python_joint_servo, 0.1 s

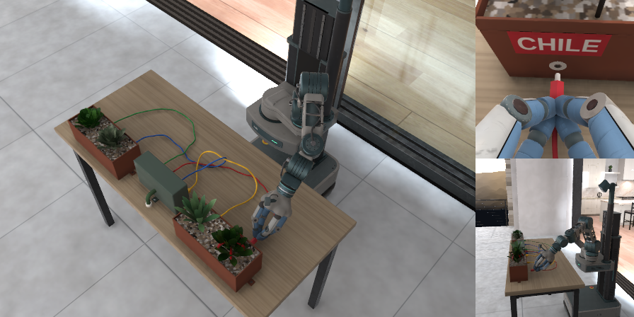R joints -82 42 24 94 27 21 153, 595 411 54, 70 4 -71, -46 -73 -50, 2, tips 0 -8 159, 10 0 159, 0 13 159, -11 0 160. Torso joints 363. Camera 1175 915 1415, -43 -45 -78, -72 70 -1
arm.servo_j([-1.432, 0.725, 0.424, 1.640, 0.471, 0.368, 2.669])
arm.gripper.move(0.002)
arm.move_thumb(0.000, -0.008, 0.159)
arm.move_index(0.010, 0.000, 0.159)
arm.move_middle(0.000, 0.013, 0.159)
arm.move_ring(-0.011, 0.000, 0.160)
torso.move(0.363)

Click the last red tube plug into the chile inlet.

arm.servo_j([-1.428, 0.724, 0.427, 1.636, 0.470, 0.368, 2.668])
arm.gripper.move(0.000)
arm.move_thumb(0.000, 0.005, 0.152)
arm.move_index(-0.007, 0.000, 0.150)
arm.move_middle(0.000, -0.004, 0.150)
arm.move_ring(0.008, 0.000, 0.149)
